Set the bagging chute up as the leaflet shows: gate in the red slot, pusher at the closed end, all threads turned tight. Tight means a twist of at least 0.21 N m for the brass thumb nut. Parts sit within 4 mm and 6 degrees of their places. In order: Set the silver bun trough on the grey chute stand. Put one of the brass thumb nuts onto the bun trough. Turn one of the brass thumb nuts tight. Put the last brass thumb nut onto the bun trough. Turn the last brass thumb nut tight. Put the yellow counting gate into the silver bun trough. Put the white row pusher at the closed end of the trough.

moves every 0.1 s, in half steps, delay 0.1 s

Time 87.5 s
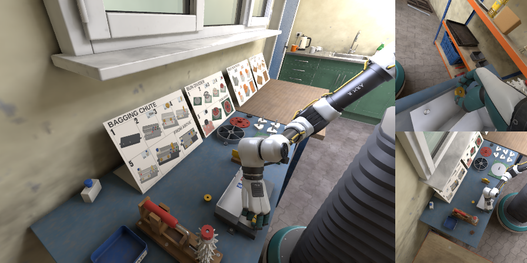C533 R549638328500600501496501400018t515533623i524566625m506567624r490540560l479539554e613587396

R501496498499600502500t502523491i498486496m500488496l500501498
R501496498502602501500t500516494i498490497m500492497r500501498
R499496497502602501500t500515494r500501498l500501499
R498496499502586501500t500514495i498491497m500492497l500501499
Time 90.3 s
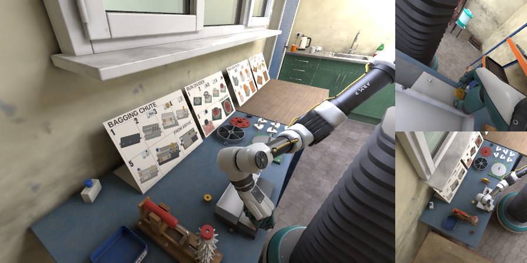C533 R548638328499600500578501437030t515526624i523571625m506571625r490540566l478539559e598581374

R501496503500502500500t500502501i500496501m500495500
R502498501500496500500t500503500i500496500m500500499
R502498501500498500500t500501500i500499500m500498499
R502498501500506500500t501507498i500497499m500495498
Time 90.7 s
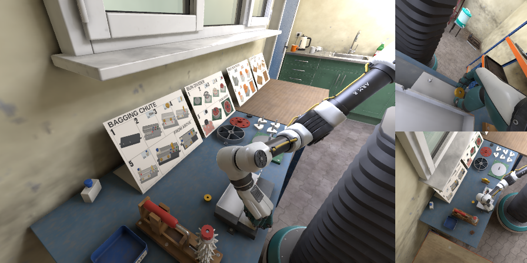C533 R548638328499600500577501436024t515529625i524567626m507568626r490540566l478539559e598581374

R503498502500540500500t502518494i499491497m499489496r500500497l500500498
R503498502500582500500t503529488i498485495m499483494l501500497
R503496502500604500500t504532485i497483494m499482492r500500497
R503496502499608502500m499482493r500500497l501501498
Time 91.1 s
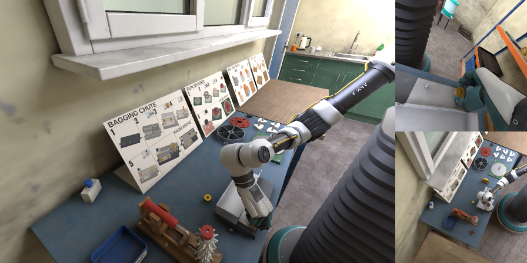C533 R548639328500600501555501416019t515532623i524566625m506567625r490540564l479539557e602583383

R504496500499606502500t503530487r500500497l501501498
R503496499499604502500t503529488r500500497l500500498
R501496498499604502500t502527488m501483493r500500497l500500498
R501496498499604502500t502525490i498485496m501485494l500500498
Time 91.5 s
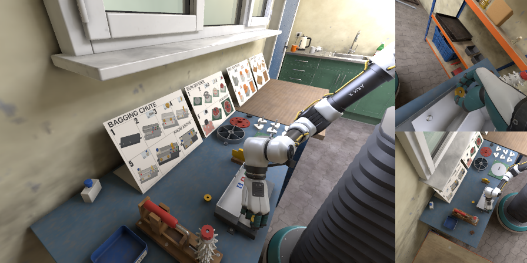C533 R549638328501600501481501402018t516533623i523566625m505566625r490540560l479540555e616588397

R501496498501602503500t500522492i499487496m501487495r500501498l500501498
R500496500502600501500t500520492i499488496m500488495r500501498l500501498
R500496500502594501500t499519493i498489497m500489496
R500496500501558503500t499518494i498490497m499490496r500501499l500501499
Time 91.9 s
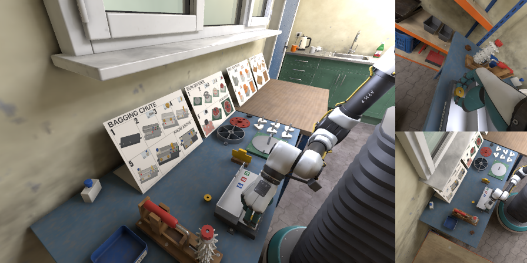C533 R549638328501600500419501441019t516532624i525566625m507566625r490541558l479541552e632595389

hold
Rt501520493m499489496r499501499
Rr499501499
Rt500514495i498493498m500492497
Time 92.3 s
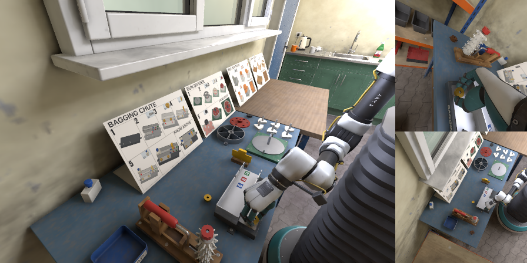C533 R549639328500600499407500463019t515531624i524565625m506566625r490542556l478542551e637596383

R499494502502492501500t499504499i499498499m500498499r501500500
R497496501503476499500t499499500i500501500m500502500
R499496502503444499500t499497500i500503500m500504500
R499496502500414500500t499494500i500505500m500506500r500499501
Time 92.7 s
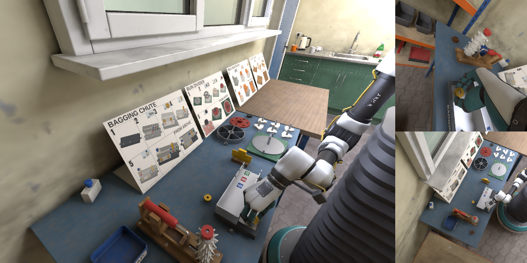C533 R549639328500600500410501457022t516530624i524567625m506566625r491542556l478542551e636596384

R499496502500400500500t499493500i500507500r500499504l500499501
R500496500498396499500i500504500l500498505
R502496497498396499500i499500500r499499507l500499504
R502496497498394499500t500499500l501498504
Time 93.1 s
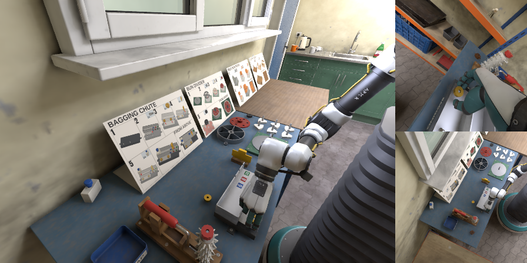C533 R548639329500600501464501407036t515522624i524573625m506572625r491541560l478540554e618589397

R501494498498392499500i500499500r500500504l501499504
R501494498498390499500r500500502
R501494498498388499500
R501494498498388499500r500500501l500500501
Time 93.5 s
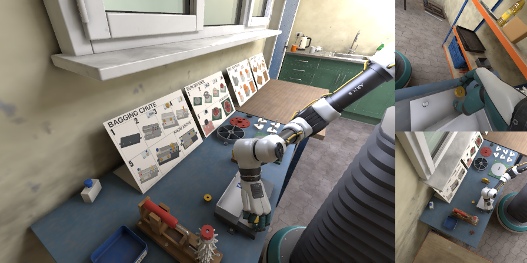C533 R548639329499600502530502405035t515522624i524572625m506572625r490540565l479539558e606585390

R501492498498416499500
R498492499499458497500
Rt497496500
Rt497495501
